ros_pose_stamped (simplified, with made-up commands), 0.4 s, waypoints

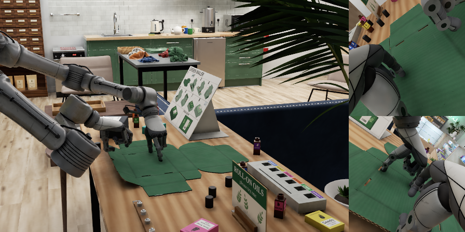R 523 18 62, 22 6 -97, 98 2 22, 19, tips 16 28 120, 17 81 123, 6 47 80, -11 44 71. L 662 47 17, 2 -1 -100, -18 98 -1, 59, tips 10 1 134, 14 -100 135, 7 -47 72, -11 -45 64. Base. Camera 329 -1430 571, 26 93 -26, 96 -27 -1
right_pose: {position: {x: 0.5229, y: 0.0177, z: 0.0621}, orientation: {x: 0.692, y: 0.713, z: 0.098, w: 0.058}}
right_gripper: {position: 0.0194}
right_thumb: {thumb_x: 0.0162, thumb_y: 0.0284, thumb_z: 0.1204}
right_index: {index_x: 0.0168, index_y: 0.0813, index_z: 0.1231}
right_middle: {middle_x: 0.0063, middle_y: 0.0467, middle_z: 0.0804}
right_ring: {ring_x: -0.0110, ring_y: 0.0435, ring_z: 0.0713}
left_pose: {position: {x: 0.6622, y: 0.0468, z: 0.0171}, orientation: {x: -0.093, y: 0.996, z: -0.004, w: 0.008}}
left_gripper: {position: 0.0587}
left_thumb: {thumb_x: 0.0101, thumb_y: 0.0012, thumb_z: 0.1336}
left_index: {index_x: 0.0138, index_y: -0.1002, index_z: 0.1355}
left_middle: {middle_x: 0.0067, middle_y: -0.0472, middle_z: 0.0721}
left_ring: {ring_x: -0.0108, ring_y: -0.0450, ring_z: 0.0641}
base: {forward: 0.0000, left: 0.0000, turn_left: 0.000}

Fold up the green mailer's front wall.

right_pose: {position: {x: 0.4935, y: -0.0332, z: 0.0255}, orientation: {x: 0.693, y: 0.713, z: 0.074, w: 0.073}}
right_gripper: {position: 0.0272}
right_thumb: {thumb_x: 0.0150, thumb_y: 0.0201, thumb_z: 0.1220}
right_index: {index_x: 0.0162, index_y: 0.0808, index_z: 0.1231}
right_middle: {middle_x: 0.0068, middle_y: 0.0467, middle_z: 0.0805}
right_ring: {ring_x: -0.0110, ring_y: 0.0435, ring_z: 0.0706}
left_pose: {position: {x: 0.6573, y: 0.0492, z: -0.0029}, orientation: {x: -0.094, y: 0.996, z: 0.000, w: -0.001}}
left_gripper: {position: 0.0443}
left_thumb: {thumb_x: 0.0101, thumb_y: -0.0068, thumb_z: 0.1346}
left_index: {index_x: 0.0166, index_y: -0.0959, index_z: 0.1365}
left_middle: {middle_x: 0.0067, middle_y: -0.0472, middle_z: 0.0711}
left_ring: {ring_x: -0.0108, ring_y: -0.0450, ring_z: 0.0631}
base: {forward: -0.0001, left: -0.0001, turn_left: -0.001}
